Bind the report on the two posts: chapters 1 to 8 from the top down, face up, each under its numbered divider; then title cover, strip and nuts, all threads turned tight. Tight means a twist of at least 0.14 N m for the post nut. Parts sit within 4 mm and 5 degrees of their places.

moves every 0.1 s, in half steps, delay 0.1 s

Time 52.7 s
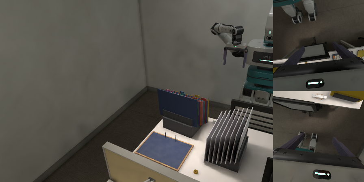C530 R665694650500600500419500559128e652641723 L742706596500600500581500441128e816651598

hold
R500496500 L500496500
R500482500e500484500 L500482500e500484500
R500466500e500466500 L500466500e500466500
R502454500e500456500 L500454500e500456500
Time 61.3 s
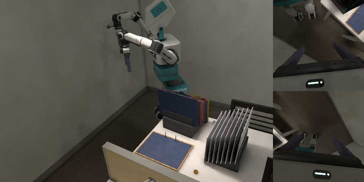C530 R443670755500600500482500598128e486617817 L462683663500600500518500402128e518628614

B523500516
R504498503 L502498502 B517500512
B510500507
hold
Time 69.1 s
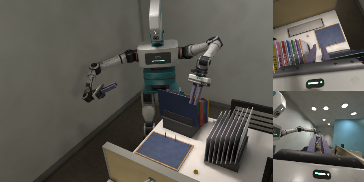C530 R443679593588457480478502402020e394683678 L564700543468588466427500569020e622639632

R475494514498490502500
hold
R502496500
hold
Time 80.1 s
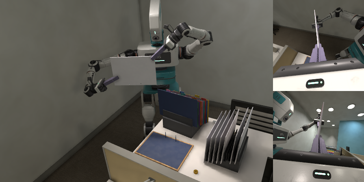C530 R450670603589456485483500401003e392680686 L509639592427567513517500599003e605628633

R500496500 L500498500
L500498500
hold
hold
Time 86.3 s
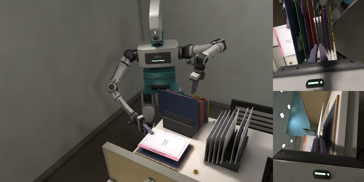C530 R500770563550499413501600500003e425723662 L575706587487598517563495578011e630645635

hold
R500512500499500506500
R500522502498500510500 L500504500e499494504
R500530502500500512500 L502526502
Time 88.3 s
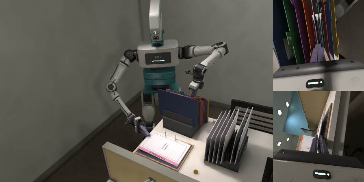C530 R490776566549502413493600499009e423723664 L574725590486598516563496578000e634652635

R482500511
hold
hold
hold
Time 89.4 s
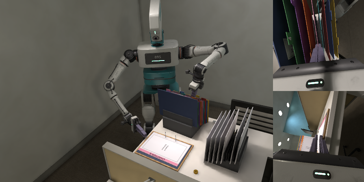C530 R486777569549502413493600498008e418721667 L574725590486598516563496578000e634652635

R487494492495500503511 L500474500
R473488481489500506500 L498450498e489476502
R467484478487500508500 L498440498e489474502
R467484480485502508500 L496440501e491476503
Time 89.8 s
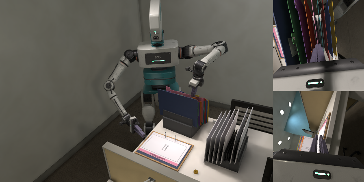C530 R482775566549499413490599493018e418721666 L574718590486598516563496578001e633649635

R458482483478506509500 L482432511502500500500e487472504
R450482494472508512500 L462428524504500503500e483470503
R438476520470512511500 L440438543503500505500e483472503
R429470547470514509500 L423456558505500505500e484474501
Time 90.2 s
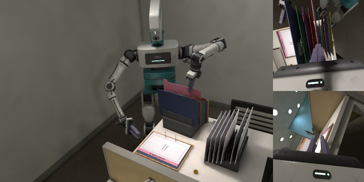C530 R472771564546487412482595476019e420722666 L568703594485597518562495578000e630643636

R426468565470514507500 L416466565505500507500e480478499
R427468571472514508500 L416470565505500507500e476476498
R431470576475514506500 L416470565507500507500
R434470578475514506500 L416470567507500507500
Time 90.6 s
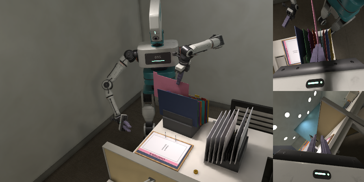C530 R456764579538471412472587459019e414722675 L550696608481596521563495578000e625638636

R438470581474512508500 L416472565507500507500
R440470583474510510500 L416470565505498507500e462474496
R443472586471508514500 L416470565505498507500e460470499
R451474587471506517500 L416472565507500507500e456474497
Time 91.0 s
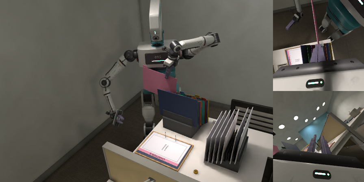C530 R442758597533457416463576447019e408720685 L531689622477594524562495578000e617632635

R459476587472504522500 L414474565507500509500e452478496
R468478584474502524500 L417474561505500507500e450478498
R477480579476498524500 L423480538501498504500e446480497
R486484573477496527500 L430486505497496506500e448486495
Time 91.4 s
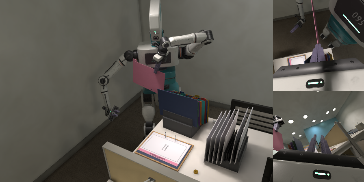C530 R434752616539447425450556434019e404718692 L513684636473592528562495578000e606627634

R493488566481494529500 L436484457494496513500e461502490
R500490563483494530500 L442486421491498519500e470516483
R502492561483494530500 L447518418490500511500e459520479
R504492560481492529500 L448554435488498498500
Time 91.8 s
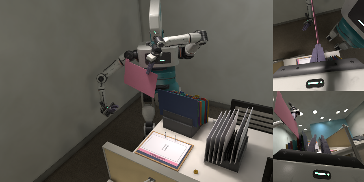C530 R433750631554447434443534426019e401714696 L499681625464591522561505579000e596626632

R507492558483492530500 L451580451490496486500
R511490555483492530500 L461594463491494480500
R521486544483492530500 L470596471492492476500
R529480533483494528500 L477588478492494476500
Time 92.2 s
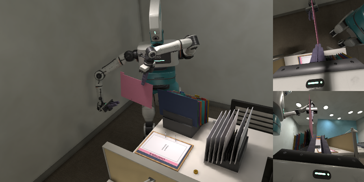C530 R435748643569453444442511419019e397708700 L489699615475596515559503581000e581631628

R524484516491496517500 L486558488494496485500
R512492500497498506500 L493526495
R507498497 L499506496
R502500498
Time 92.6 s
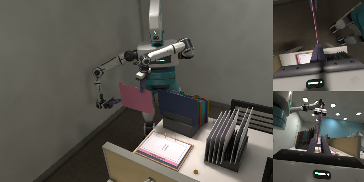C530 R439745646575458449443499418019e394702702 L486710613483598512557500582000e569635627

hold
hold
R516488487
R535478473e493482491
R537478474
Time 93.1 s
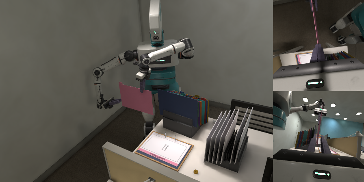C530 R440744645575458449443500418019e394701702 L486710613483598511557500582000e569635627

R532482479
R521488485
R512494492500500500480
R505496497
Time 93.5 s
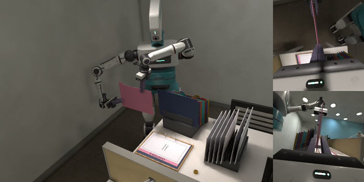C530 R447740640574457449443500418019e393698701 L486710613483598512557500582000e569635627

R502498498
hold
hold
hold
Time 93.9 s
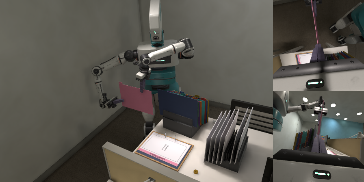C530 R448740639574457449443500418001e393698701 L486710613483598511557500582000e569635627

hold
hold
L500500500500500500519
R500498498
L500498500
R500496500
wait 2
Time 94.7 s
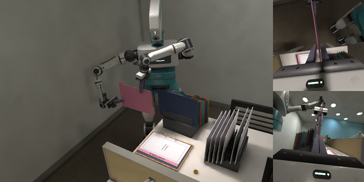C530 R448739639575458449443500418000e393698701 L486709613483598512557500582019e569635627

hold
L502496500
L502488500e503490505
R500500500 L509454495e506478511
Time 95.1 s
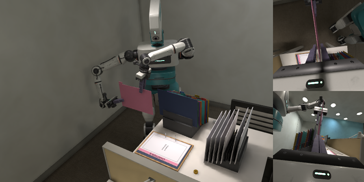C530 R448739639575458448443500418000e393698701 L487709613483598512557500582019e569635627

R503502494502500498500 L516424487500498500500e512474514
R515506472513498492500 L530428466500486502500e523478510
R529512448525498486500 L544454444500474500500e530486503
R535514437529500483500 L549476435500468500500e533492499
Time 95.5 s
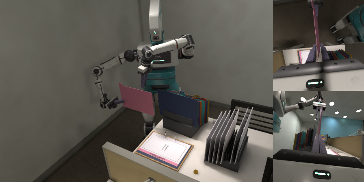C530 R450740635573459446444508418000e393698700 L492695608482598510551501586019e572630630

R535516435529500483500 L550490433500466500500e531496497
R535516437529500483500 L549496435500466500500
R535516437529500483500 L551500436500466500500
R535516437530498481500 L555506436500466498500
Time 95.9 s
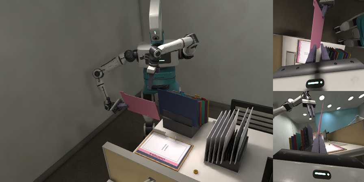C530 R458744621568463437447534422000e395702695 L503693593480598505527500596019e580629629

R535514437530498481500 L557508436500466498500
R533516437527500482500 L559516437500466498500
R533516437527500482500 L561524439498466498500
R535516437530500481500 L560530443498466498500
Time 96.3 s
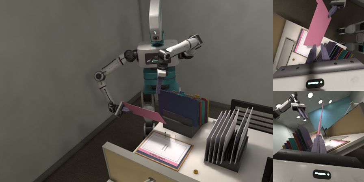C530 R466747607564468430454557432000e398707690 L515696579480598501501500600019e586631627

R534516439528500480500 L562536445500466498500e523510494
R534514439528502480500 L562540443500466498500e519514493
R532512438528502478500 L562544445500466498500e520518491
R532512442528502478500 L564546446500464498500e520522489
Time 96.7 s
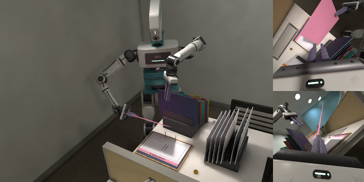C530 R474751593559475423464577447000e402711684 L529704567482598496475499597019e591634626

R532510442528502480500 L561544451500468498500e523532486
R532508442528502480500 L537526472498480498500e518526489
R532506442528502480500 L512508490e507508497
R530506444528502480500
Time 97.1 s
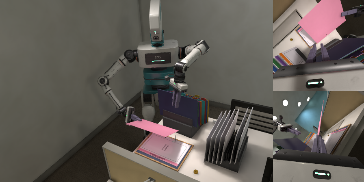C530 R481753580554483418477591466000e406714678 L539711558484598493457500590019e595640623

R529508446528502480500e520502467
R530508444528502480500
R532514444528502480500
R533530449525502482500
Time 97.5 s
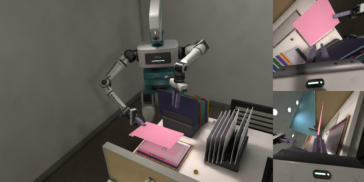C530 R487755567551493414491599487000e411715670 L539711558484598492457500590019e595640623

R534544455521502485500
R521538473514502490500
R506524491505500497500
R498512500 L500500502
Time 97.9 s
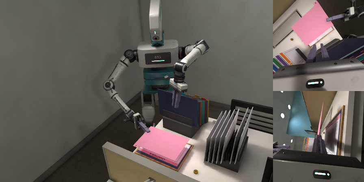C530 R493763559550500413500600500000e419719664 L539711558484598492457500590019e595640623

R500506502
hold
hold
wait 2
R508502512 L528470503502496511492
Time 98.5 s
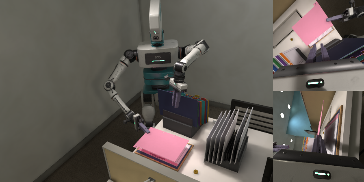C530 R493764559550500414500600500000e420719664 L539711558484598492457500590019e595640623

R518506525 L558442506505490521500
R520508528 L574436506506488525500
R517508521 L578444507504486523500
R510508512 L581456501503486521500
